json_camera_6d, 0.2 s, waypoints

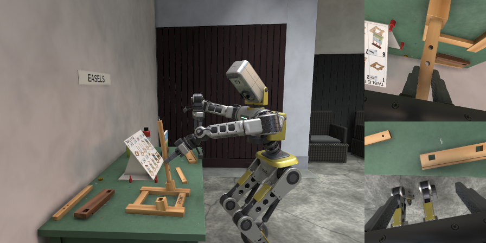R 103 55 1598, 1 99 14, -19 -14 97, 110. L -68 181 1144, -77 61 21, -16 14 -98, 23. Base. Camera 1198, -1 -99 -14
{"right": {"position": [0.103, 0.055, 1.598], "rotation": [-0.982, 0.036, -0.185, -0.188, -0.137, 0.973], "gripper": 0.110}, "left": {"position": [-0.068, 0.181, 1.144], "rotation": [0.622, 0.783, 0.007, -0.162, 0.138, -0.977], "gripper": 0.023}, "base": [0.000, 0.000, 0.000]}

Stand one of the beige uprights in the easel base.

{"right": {"position": [0.102, 0.056, 1.598], "rotation": [-0.982, 0.039, -0.184, -0.188, -0.139, 0.972], "gripper": 0.110}, "left": {"position": [-0.066, 0.205, 1.146], "rotation": [0.646, 0.763, 0.008, -0.161, 0.146, -0.976], "gripper": 0.013}, "base": [0.000, 0.000, 0.000]}
